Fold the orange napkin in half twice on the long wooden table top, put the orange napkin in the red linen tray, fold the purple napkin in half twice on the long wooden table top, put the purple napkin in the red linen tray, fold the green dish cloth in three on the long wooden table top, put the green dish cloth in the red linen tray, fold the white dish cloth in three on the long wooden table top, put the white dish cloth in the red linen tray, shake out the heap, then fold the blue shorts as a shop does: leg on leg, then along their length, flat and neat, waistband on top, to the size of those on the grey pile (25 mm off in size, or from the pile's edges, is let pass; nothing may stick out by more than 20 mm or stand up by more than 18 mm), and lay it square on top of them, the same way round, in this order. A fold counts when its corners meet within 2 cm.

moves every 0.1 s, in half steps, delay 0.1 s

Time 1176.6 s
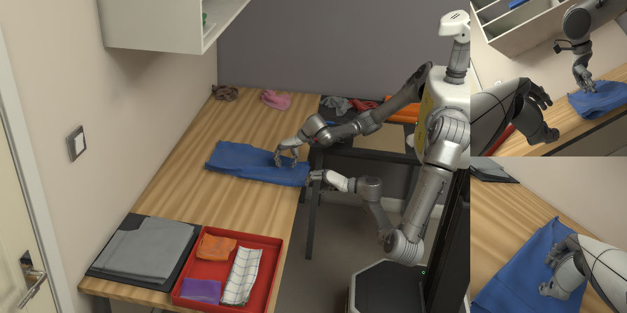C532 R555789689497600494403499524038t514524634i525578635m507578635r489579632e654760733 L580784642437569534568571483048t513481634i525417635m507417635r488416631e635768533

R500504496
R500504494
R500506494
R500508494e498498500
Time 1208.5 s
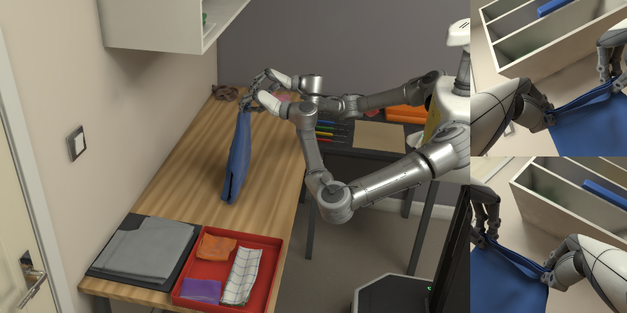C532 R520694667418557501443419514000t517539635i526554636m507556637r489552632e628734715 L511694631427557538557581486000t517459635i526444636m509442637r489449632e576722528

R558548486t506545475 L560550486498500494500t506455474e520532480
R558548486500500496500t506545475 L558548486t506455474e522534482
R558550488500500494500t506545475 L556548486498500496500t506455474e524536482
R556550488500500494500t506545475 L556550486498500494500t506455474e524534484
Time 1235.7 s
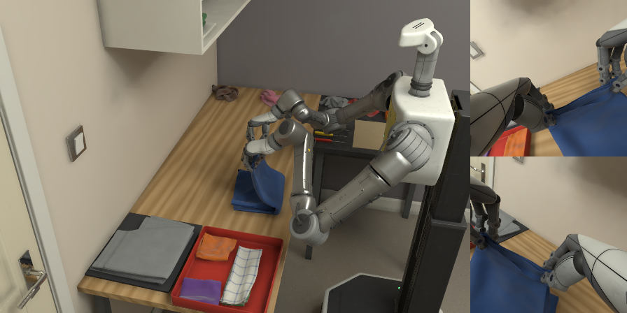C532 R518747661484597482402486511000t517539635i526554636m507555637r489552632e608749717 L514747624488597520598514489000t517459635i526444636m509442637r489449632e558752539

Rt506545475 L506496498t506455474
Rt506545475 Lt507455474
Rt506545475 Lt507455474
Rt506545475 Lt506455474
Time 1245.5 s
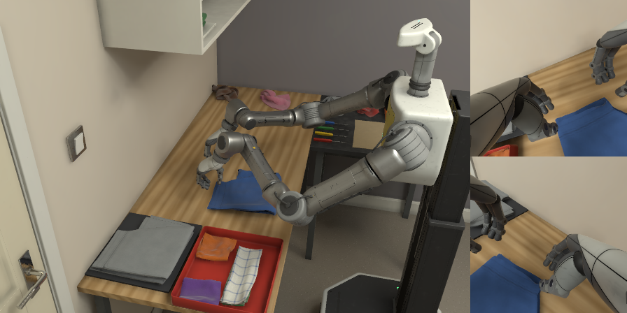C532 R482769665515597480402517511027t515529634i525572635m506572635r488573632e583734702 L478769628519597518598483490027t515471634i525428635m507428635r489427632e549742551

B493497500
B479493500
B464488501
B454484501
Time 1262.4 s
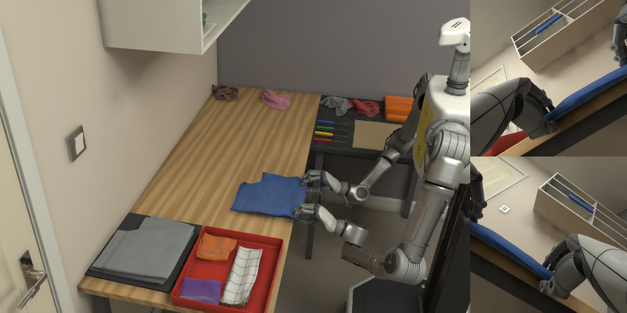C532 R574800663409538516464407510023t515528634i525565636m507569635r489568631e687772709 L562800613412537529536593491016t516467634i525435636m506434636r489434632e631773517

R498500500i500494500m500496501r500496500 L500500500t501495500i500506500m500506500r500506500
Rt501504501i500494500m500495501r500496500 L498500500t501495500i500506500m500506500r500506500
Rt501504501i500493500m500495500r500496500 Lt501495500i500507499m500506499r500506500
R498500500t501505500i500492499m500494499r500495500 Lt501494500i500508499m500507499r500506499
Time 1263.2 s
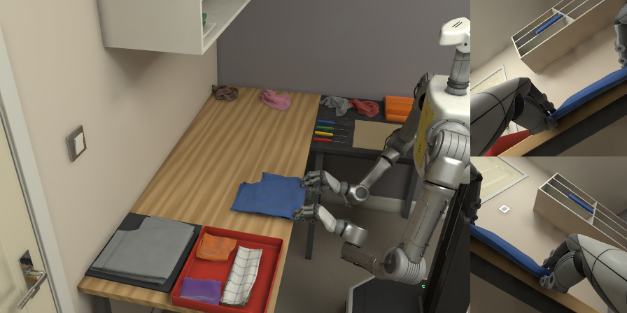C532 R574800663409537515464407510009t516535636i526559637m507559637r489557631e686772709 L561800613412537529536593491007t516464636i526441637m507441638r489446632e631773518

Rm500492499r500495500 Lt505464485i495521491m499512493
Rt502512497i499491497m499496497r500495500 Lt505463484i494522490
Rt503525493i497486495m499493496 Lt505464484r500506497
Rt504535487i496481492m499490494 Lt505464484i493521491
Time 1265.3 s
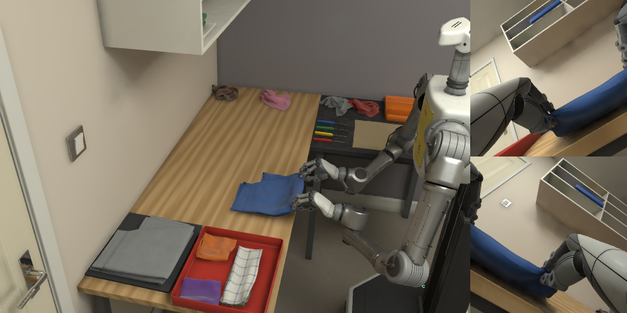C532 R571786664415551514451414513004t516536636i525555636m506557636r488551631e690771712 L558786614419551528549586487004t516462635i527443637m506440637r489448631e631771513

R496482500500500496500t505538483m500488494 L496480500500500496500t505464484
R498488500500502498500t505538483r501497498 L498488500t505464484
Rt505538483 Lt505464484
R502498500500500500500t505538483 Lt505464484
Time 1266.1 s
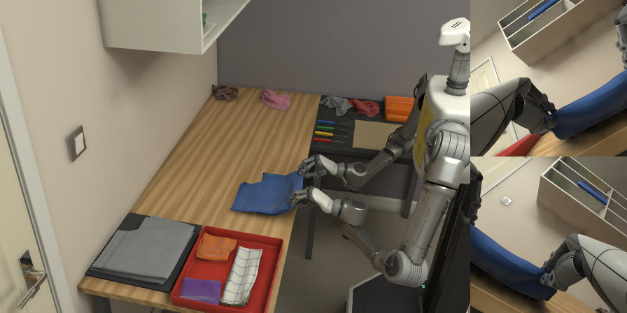C532 R570783665416553514449415513003t516536636i525554636m507557636r489551631e690771712 L557783615420553528551585487004t516462635i527443636m506441637r489448631e631770513

R490464504t505538483e486496506 L490464502t505464484
R484454504t505538483e482494506 L484454504t505464484
R480444504t505538483e478496504 L480444506t505464484
R478438504t505538483e476498502 L478438504t505464484
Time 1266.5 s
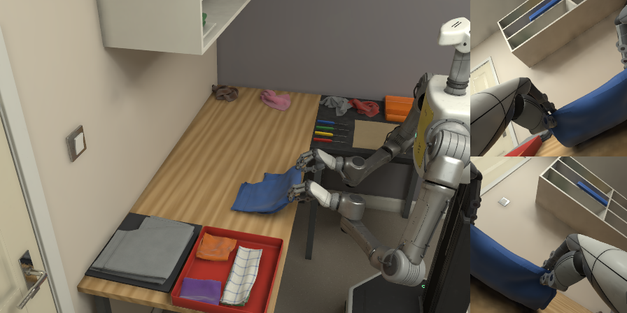C532 R566774666416553514449415513003t516536636i526555636m507557636r489551631e687770713 L553774615420553528551585487004t516462635i527443636m506441637r489448631e628769513

R476436506t505538483e472498502 L476438504t505464484
R476438506t505538483e468496504 L474438506t505464484
R474440506t505538483e464494504 L474440508t505464484
R472442506t505538483e460494504 L474440508t505464484
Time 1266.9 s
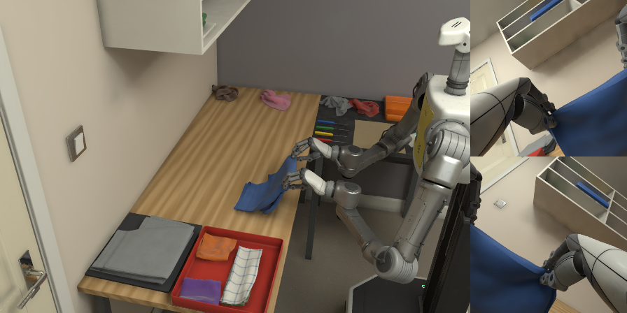C532 R560761667416553514448415513003t516536636i526555636m507557636r489551631e681769714 L547761617420553528551585487004t516462635i527443636m506441637r489448631e622768515

R470440508t505538483e458492504 L470440506500498502500t505464484
R470440508502500504500t505538483e456490504 L468440506t505464484
R468440508t505538483e452488506 L468440508500500504500t505464484
R466442508t505538483e450486506 L466442508t505464484
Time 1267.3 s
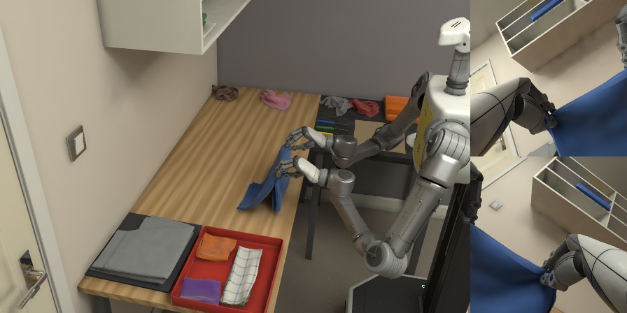C532 R553749669416552514450415512003t516536636i526555636m507557636r489551631e672767715 L540749619419552528550585487004t516462635i527443636m506441637r489448631e614766519

R462442508500500502500t505538483e448482506 L464442508t505464484
R462444508500500504500t505538483e450480504 L462446510502500502500t505464484
R462448510t505538483e450480504 L460450510502500504500t505464484
R460452512t505538483e450480504 L460452510t505464484
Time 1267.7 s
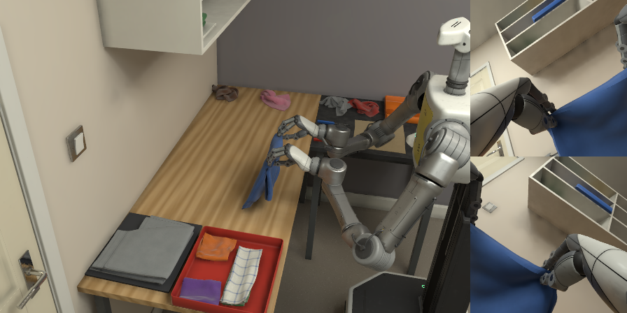C532 R544738671415550514451414513003t516536636i526555636m507557636r489551631e661764716 L532738621418550528549586488004t516462635i527443636m506441637r489448631e606761523

R456456512t505538483e448478504 L458452510t505464484
R454456510t505538483e448476504 L454454510t505464484
R452458512t505538483e450474504 L452460510t505464484
R452460512t505538483e450472502 L450462510t505464484
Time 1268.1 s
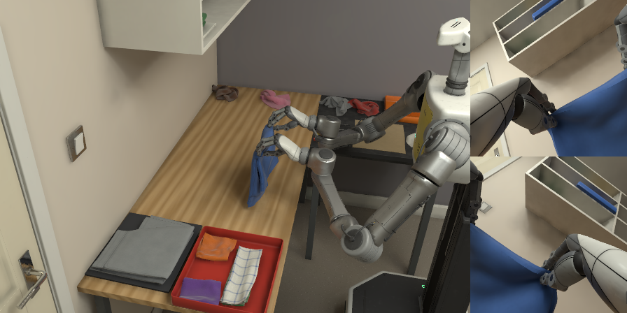C532 R534729674415550514451414513003t516536636i526555636m507557636r489551631e651759717 L521729624418550528549586488004t516462635i527443636m506441637r489448631e597756527

R452466512t505538483e454474500 L452464510t505464484
R456470510t505538483e460476500 L456468510t505464484
R466476508t505538483e468480498 L466476508t505464484
R476482506t505538483e476484498 L476482506t505464484
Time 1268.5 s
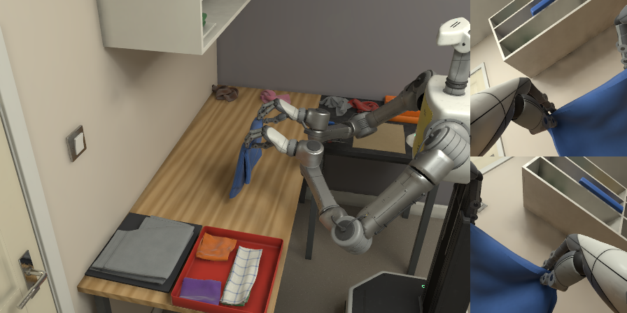C532 R524723676415551514451414513003t516536636i526555636m507557636r489551631e642754717 L511723626418550528549586488004t516462635i527443636m506441637r489448631e590751530

R488488504500500502500t505538483e486492498 L488490502t505464484
Rt505538483e494496498 L498494500t505464484
Rt505538483 Lt505464484
Rt505538483 Lt505464484
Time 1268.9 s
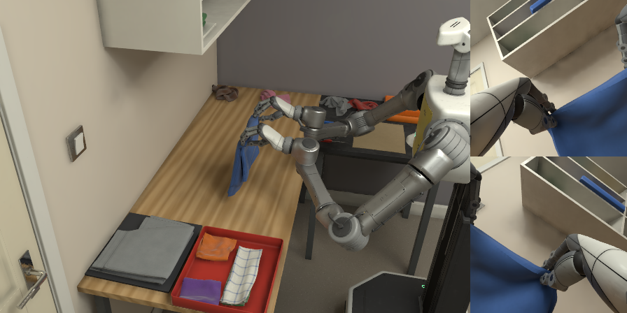C532 R522722677415550514452413513003t516536636i526555636m507557636r489551631e641753717 L509722627418550528549587488004t516462635i527443636m506441637r489448631e589750531

Rt505538483 Lt505464484
Rt505538483 Lt505464484
Rt505538483 Lt505464484
Rt505538483 Lt505464484
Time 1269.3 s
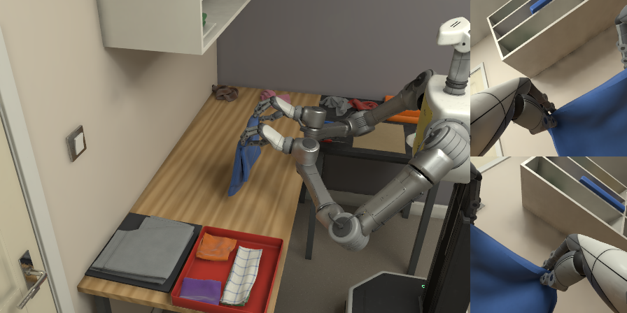C532 R522722677415550514452413513003t516536636i526555636m507557636r489551631e641753717 L509722627418550528549587488004t516462635i527443636m506441637r489448631e589750531

Rt505538483 Lt505464484
Rt505538483 Lt505464484
Rt505538483 Lt505464484
Rt505538483 Lt505464484
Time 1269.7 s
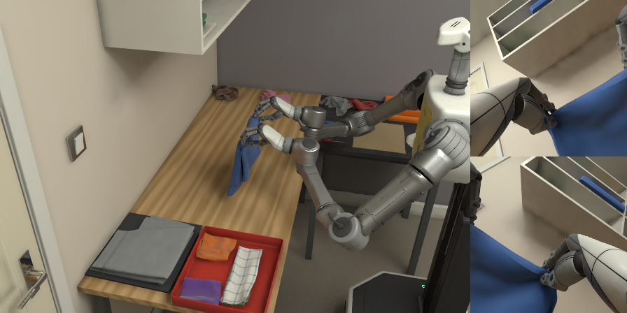C532 R522722677414550514452413513003t516536636i526555636m507557636r489551631e641753717 L509722627418550528549587488004t516462635i527443636m506441637r489448631e589750531

Rt505538483 Lt505464484
Rt505538483 Lt505464484
Rt505538483 Lt505464484
Rt505538483 Lt505464484
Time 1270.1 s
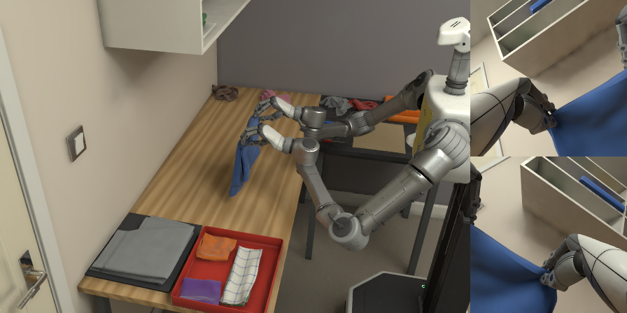C532 R522722677414550514452413513003t516536636i526555636m507557636r489551631e641753717 L509722627418550528549587488004t516462635i527443636m506441637r489448631e589750531

Rt505538483 Lt505464484
Rt505538483 Lt505464484
Rt505538483 Lt505464484
Rt505538483 Lt505464484
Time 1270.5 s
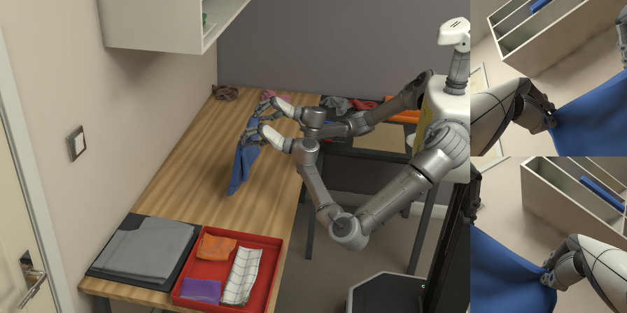C532 R522722677414550514452413513003t516536636i526555636m507557636r489551631e641753717 L509722627418550528549587488004t516462635i527443636m506441637r489448631e589750531

Rt505538483 Lt505464484
Rt505538483 Lt505464484
Rt505538483 Lt505464484
Rt505538483 Lt505464484
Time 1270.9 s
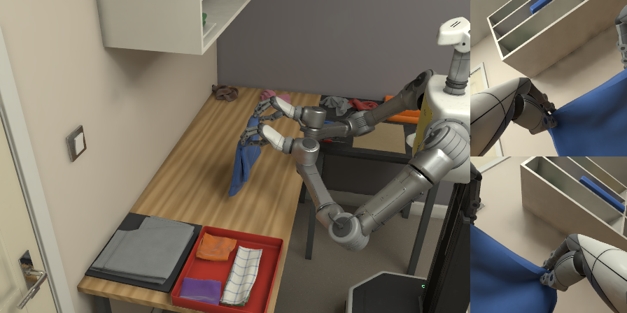C532 R522722677414550514452413513003t516536636i526555636m507557636r489551631e641753717 L509722627418550528549587488004t516462635i527443636m506441637r489448631e589750531

Rt505538483 Lt505464484
Rt505538483 Lt505464484
Rt505538483 Lt505464484
Rt505538483 Lt505464484
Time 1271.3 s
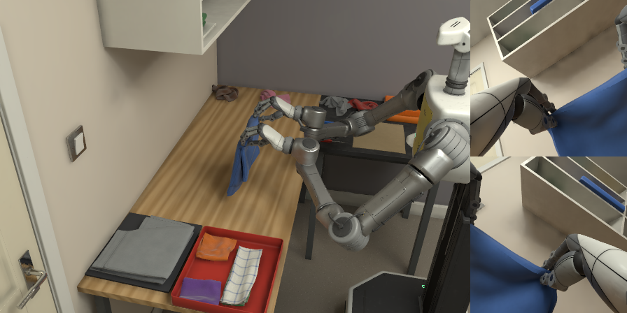C532 R522722677414550514452413513003t516536636i526555636m507557636r489551631e641753717 L509722627418550528549587488004t516462635i527443636m506441637r489448631e589750531

Rt505538483 Lt505464484
Rt505538483 Lt505464484
Rt505538483 Lt505464484
Rt505538483 Lt505464484
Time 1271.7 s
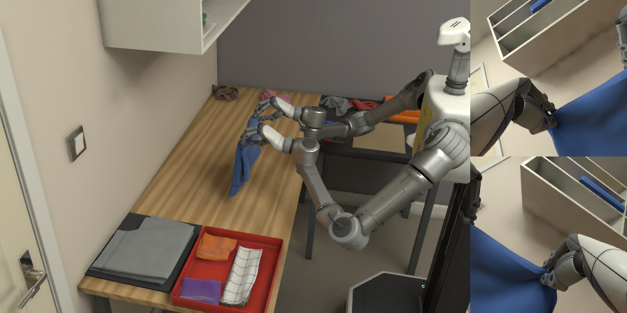C532 R522722677414550514452413513003t516536636i526555636m507557636r489551631e641753717 L509722627418550528549587488004t516462635i527443636m506441637r489448631e589750531

Rt505538483 Lt505464484
Rt505538483 Lt505464484
Rt505538483 Lt505464484
Rt505538483 Lt505464484
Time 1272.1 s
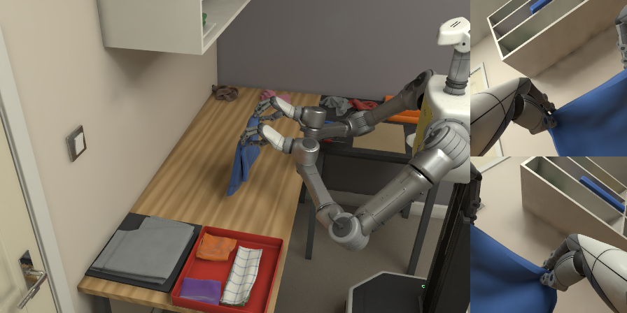C532 R522722677414550514452413513003t516536636i526555636m507557636r489551631e641753717 L509722627418550528549587488004t516462635i527443636m506441637r489448631e589750531

Rt505538483 Lt505464484
Rt505538483 Lt505464484
Rt505538483 Lt505464484
Rt505538483 Lt505464484
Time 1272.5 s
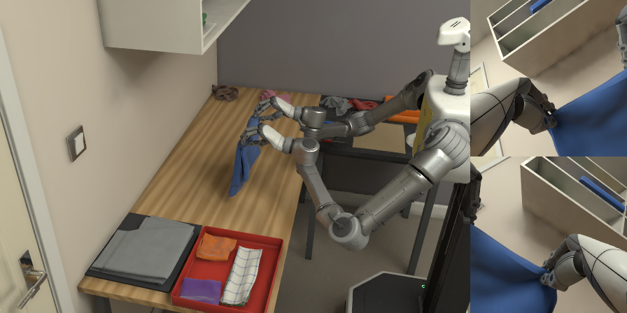C532 R522722677414550514452413513003t516536636i526555636m507557636r489551631e641753717 L509722627418550528549587488004t516462635i527443636m506441637r489448631e589750531

Rt505538483 Lt505464484
Rt505538483 Lt505464484
Rt505538483 Lt505464484
Rt505538483 Lt505464484
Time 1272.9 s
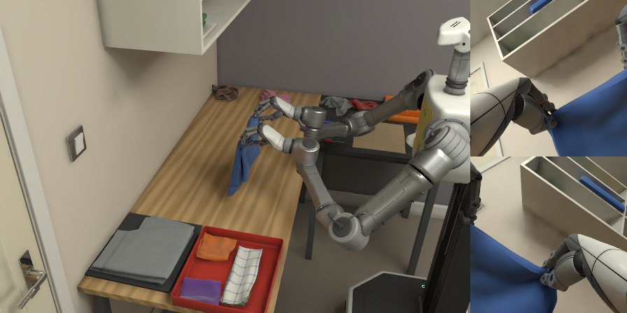C532 R522722677414550514452413513003t516536636i526555636m507557636r489551631e641753717 L509722627418550528549587488004t516462635i527443636m506441637r489448631e589750531

Rt505538483 Lt505464484
Rt505538483 Lt505464484 B502504500
Rt505538483 Lt505464484 B505511500
Rt505538483 Lt505464484 B509520500
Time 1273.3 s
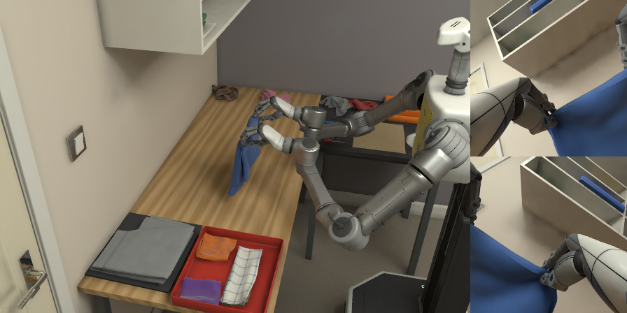C532 R521722676414550514452413513003t516536636i526555636m507557636r489551631e640753716 L509722626418550528548587487004t516462635i527443636m506441637r489448631e588750529

Rt505538483 Lt505464484 B513528500
Rt505538483 Lt505464484 B516535500
Rt505538483 Lt505464484 B519542500
Rt505538483 Lt505464484 B522548499
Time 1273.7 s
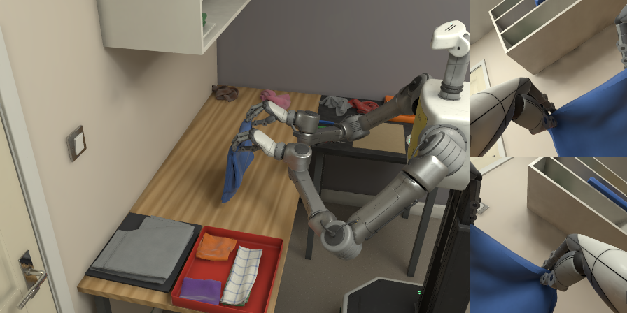C532 R511722663414550514452413513003t516536636i526555636m507557636r489551631e630753703 L498722613418550528549587488004t516462635i527443636m506441637r489448631e578750517

Rt505538483 Lt505464484 B525553499
Rt505538483 Lt505464484 B526557500
Rt505538483 Lt505464484 B528561500
Rt505538483 Lt505464484 B529564500
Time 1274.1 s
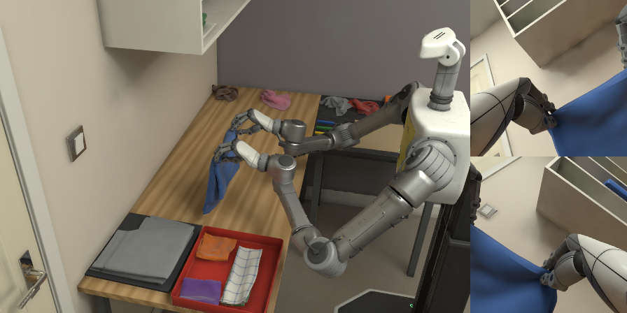C532 R495722643415550514452413513003t516536636i526555636m507557636r489551631e614753683 L482722593418550528549587488004t516462635i527443636m506441637r489448631e562750497

Rt505538483 Lt505464484 B530566500
Rt505538483 Lt505464484 B530565500
R504496498t505538483 Lt505464484 B530565499
Rt505538483 Lt505464484 B529563499
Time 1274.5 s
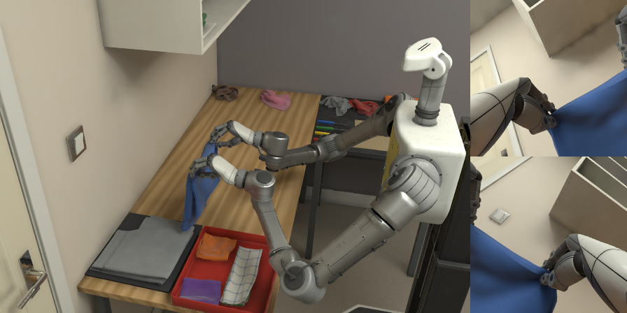C532 R475722619415550514452413513003t516536636i526555636m507557636r489551631e595753659 L463722569418550528549587488004t516462635i527443636m506441637r489448631e542750473

Rt505538483 Lt505464484 B527560500
Rt505538483 Lt505464484 B526556500
Rt505538483 Lt505464484 B524550500
Rt505538483 Lt505464484 B521545500
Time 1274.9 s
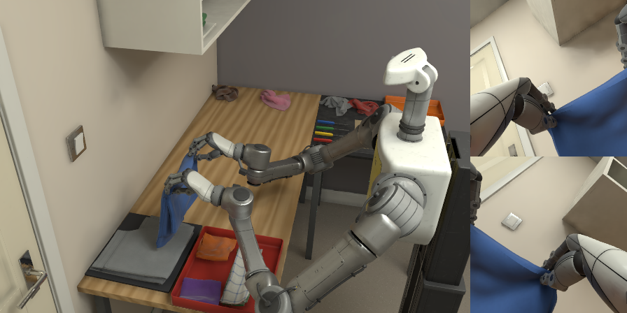C532 R459722598415550514452413513003t516536636i526555636m507557636r489551631e578753639 L446722548418550529549587488004t516462635i527443636m506441637r489448631e526750452

Rt505538483 Lt505464484 B517539500
Rt505538483 Lt505464484 B514531500
Rt505538483 Lt505464484 B511523500
Rt505538483 Lt505464484 B507516500
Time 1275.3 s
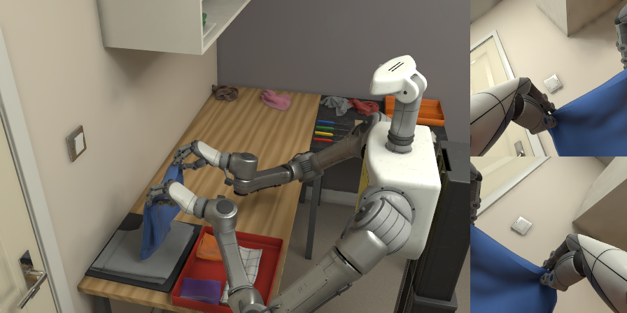C532 R449722586415550514452413513003t516536636i526555636m507557636r489551631e569753627 L437722536418550529549587488004t516462635i527443636m506441637r489448631e516750441

Rt505538483 Lt505464484
Rt505538483 Lt505464484
Rt505538483 Lt505464484
Rt505538483 Lt505464484
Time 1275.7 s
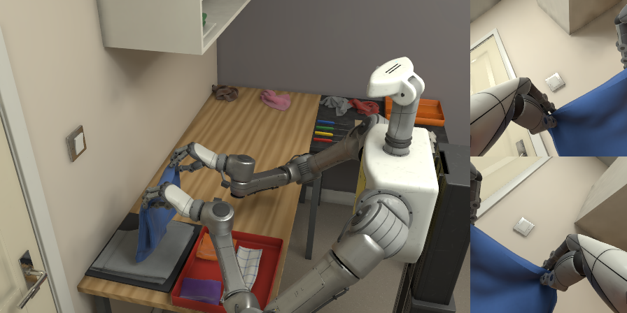C532 R449722585414550514452413513003t516536636i526555636m507557636r489551631e568753625 L436722535418550528548587488004t516462635i527443636m506441637r489448631e515750439

Rt505538483 Lt505464484
Rt505538483 Lt505464484
Rt505538483 Lt505464484
Rt505538483 Lt505464484
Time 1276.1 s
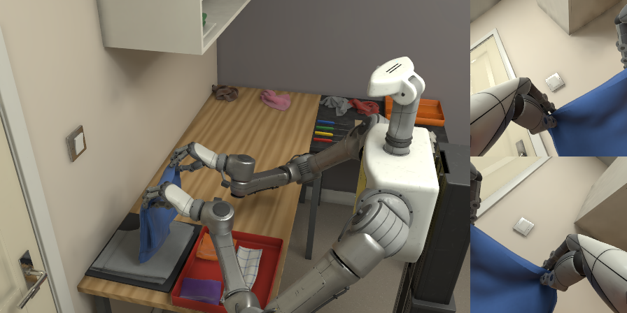C532 R448722585415550514452413513003t516536636i526555636m507557636r489551631e568753625 L435722535418550528549587488004t516462635i527443636m506441637r489448631e515750439

Rt505538483 Lt505464484
Rt505538483 Lt505464484
Rt505538483 Lt505464484
Rt505538483 Lt505464484
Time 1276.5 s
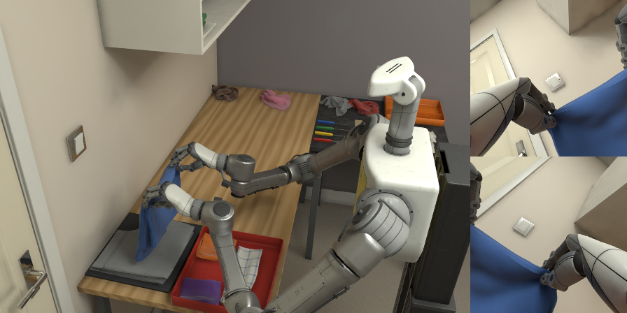C532 R449722585415550514452413513003t516536636i526555636m507557636r489551631e568753625 L436722535418550528549587488004t516462635i527443636m506441637r489448631e515750439

Rt505538483 Lt505464484
Rt505538483 Lt505464484
Rt505538483 Lt505464484
Rt505538483 Lt505464484
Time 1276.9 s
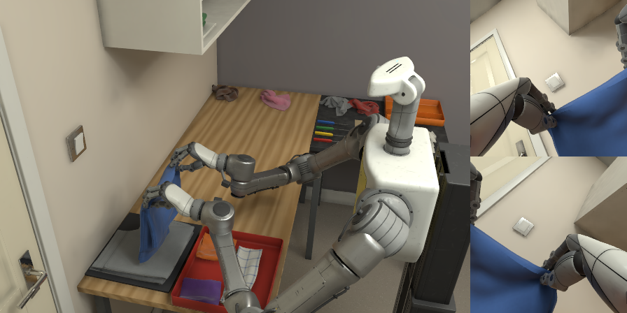C532 R449722585415550514452413513003t516536636i526555636m507557636r489551631e568753625 L436722535418550528549587488004t516462635i527443636m506441637r489448631e515750439

Rt505538483 Lt505464484
Rt505538483 Lt505464484
Rt505538483 Lt505464484
Rt505538483 Lt505464484
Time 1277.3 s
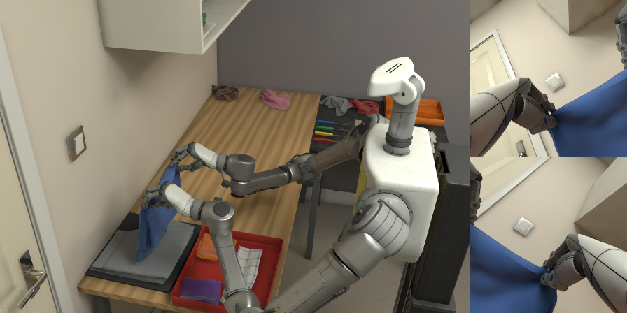C532 R449722585415550514452413513003t516536636i526555636m507557636r489551631e568753625 L436722535418550528549587488004t516462635i527443636m506441637r489448631e515750439

Rt505538483 Lt505464484
Rt505538483 Lt505464484
Rt505538483 Lt505464484
Rt505538483 Lt505464484
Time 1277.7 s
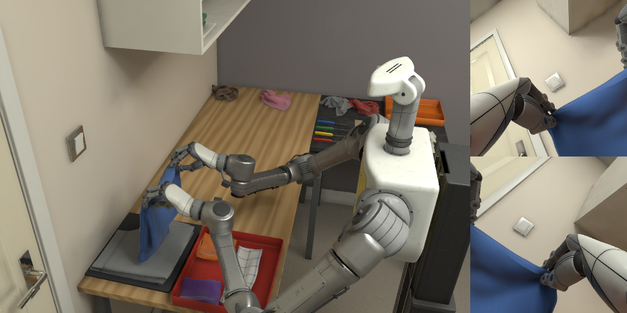C532 R449722585415550514452413513003t516536636i526555636m507557636r489551631e568753625 L436722535418550528549587488004t516462635i527443636m506441637r489448631e515750439

Rt505538483 Lt505464484
Rt505538483 Lt505464484
Rt505538483 Lt505464484
Rt505538483 Lt505464484
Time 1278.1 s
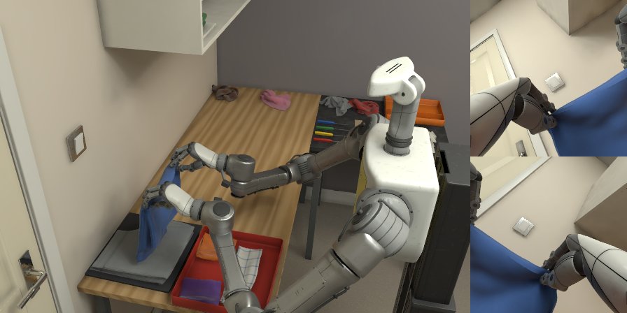C532 R449722585415550514452413513003t516536636i526555636m507557636r489551631e568753625 L436722535418550528549587488004t516462635i527443636m506441637r489448631e515750439

R498498500t505538483 L498498500t505464484
R490498500t505538483 L490498500t505464484
R478496502t505538483 L478496502t505464484
R468496504t505538483 L468498502t505464484
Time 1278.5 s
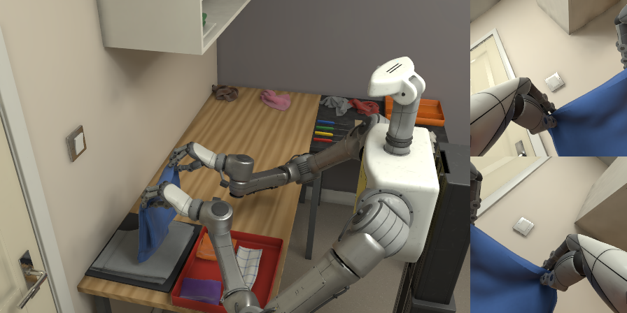C532 R446722585415550514452413513003t516536636i526555636m507557636r489551631e566752624 L433722535418550528548587488004t516462635i527443636m506441637r489448631e514749440

R460498506t505538483 L460498504t505464484
R452498508t505538483e468482490 L452498506t505464484e480482516
R450496510t505538483e466480490 L448496506t505464484e476478518
R450496510t505538483e466480488 L448496506t505464484e478480520
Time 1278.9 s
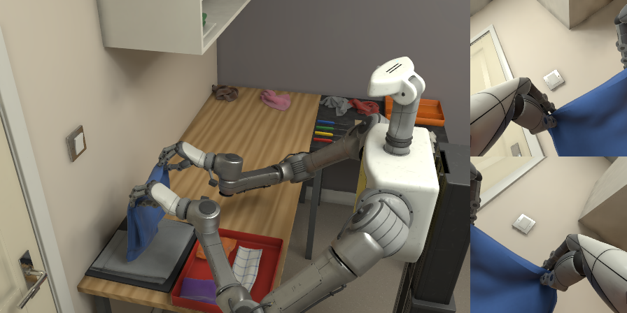C532 R435722587415550514452413513003t516536636i526555636m507557636r489551631e560749622 L422723537418550528549586487004t516462635i527443636m506441637r489448631e511746443

R450498508t505538483 L450496506t505464484e480482524
R450496508t505538483 L450496506t505464484e480480524
R450496510t505538483 L450496506t505464484e480480526
R450496510t505538483 L450496506t505464484e482480528
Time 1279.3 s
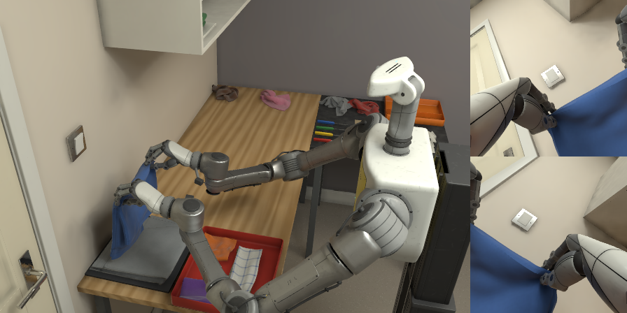C532 R424722589415550514452413513003t516536636i526555636m507557636r489551631e553745619 L411722539418550528549587488004t516462635i527443636m506441637r489448631e507742447

R450498510t505538483 L450498506t505464484e482480530
R450500510t505538483 L450498506t505464484e482480532
R450502510t505538483 L450502508500498500500t505464484e482480536
R450504512t505538483 L450506510t505464484
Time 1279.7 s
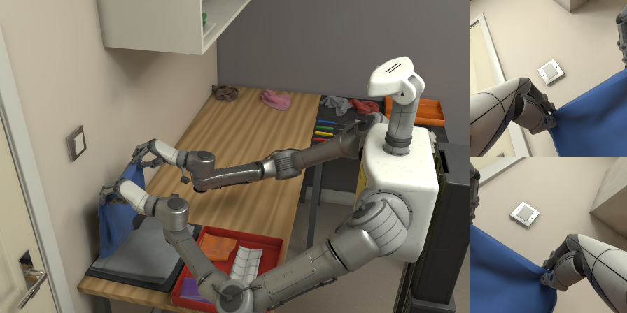C532 R412723592415550514452413513003t516536636i526555636m507557636r489551631e546741615 L399723541418550528549586488004t516462635i527443636m506441637r489448631e503738453

R454506514t505538483 L454508512t505464484
R458508512t505538483 L458508510t505464484
R466508510t505538483 L466508508t505464484
R476504506t505538483 L474504506t505464484
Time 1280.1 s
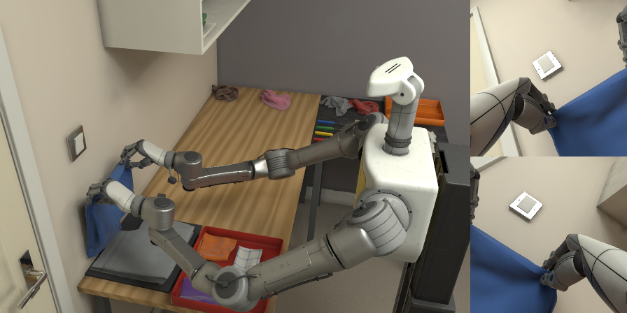C532 R402725594415550514452413513003t516536636i526555636m507557636r489551631e540737610 L389726543418550528549586488004t516462635i527443636m506441637r489448631e501734461

R486502504t505538483 L486502504t505464484
R496498502t505538483 Lt505464484
Rt505538483 Lt505464484
Rt505538483 Lt505464484
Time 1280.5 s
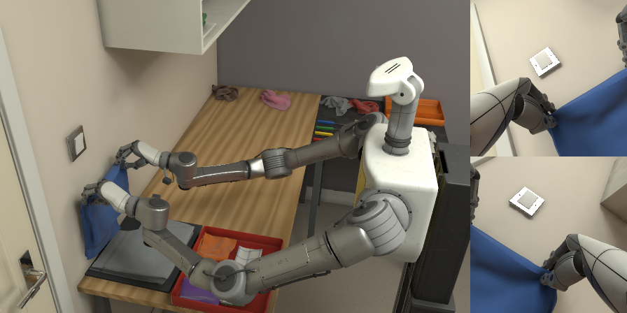C532 R400726595415550514452413513003t516536636i526555636m507557636r489551631e539736608 L387726544418550528549586488004t516462635i527443636m506441637r489448631e500733463

Rt505538483 Lt505464484
Rt505538483 Lt505464484
R504496500502500500500t505538483 Lt505464484
R506494500t505538483 L504492498t505464484
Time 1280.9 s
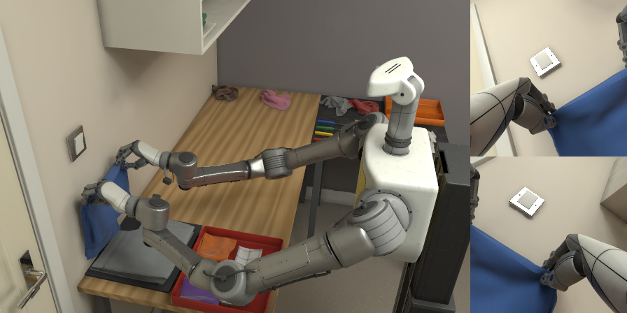C532 R400726595415550514452413512003t516536636i526555636m507557636r489551631e539736608 L387727544418550528549586488004t516462635i527443636m506441637r489448631e500733463

Rt505538483 Lt505464484
Rt505538483 Lt505464484
Rt505538483 Lt505464484
Rt505538483 Lt505464484
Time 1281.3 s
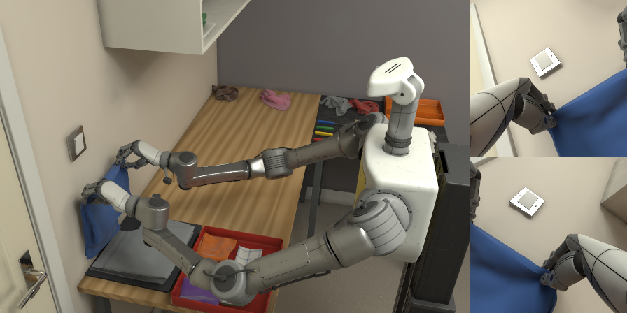C532 R400726595415550515452413512003t516537636i526555636m507557636r489551631e539736609 L387726544418550528549586488004t516462635i527443636m506441637r489448631e500733463

Rt505538483 Lt505464484
Rt505538483 Lt505464484
Rt505538483 Lt505464484
Rt505538483 Lt505464484
Rt505538483 Lt505464484
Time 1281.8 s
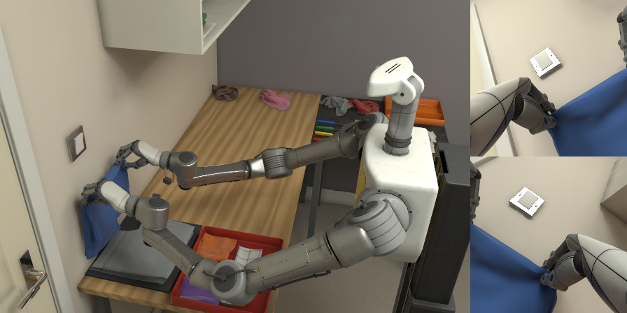C532 R400726595415550515452413512003t516537636i526555636m507557636r489551631e539736609 L387726544418550528549586488004t516462635i527443636m506441637r489448631e500733463

Rt505538483 Lt505464484
Rt505538483 Lt505464484
Rt505538483 Lt505464484
Rt505538483 Lt505464484
Rt505538483 Lt505464484
Rt505538483 Lt505464484
Rt505538483 Lt505464484
Rt505538483 Lt505464484
R506502498t505538483 L506500498t505464484
R506508498t505538483 L506508498t505464484
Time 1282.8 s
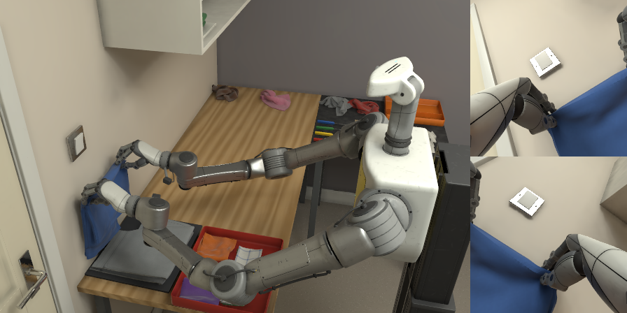C532 R400726595415550515452413512003t516537636i526555636m507557636r489551631e539736608 L387726544418550528549586488004t516462635i527443636m506441637r489448631e500733463

R508518498500500498500t505538483 L508518498t505464484
R510522498t505538483 L510524498500500498500t505464484
R516526496498500496500t505538483 L516526496498500496500t505464484
R520528496498500496500t505538483 L520526494498500496500t505464484
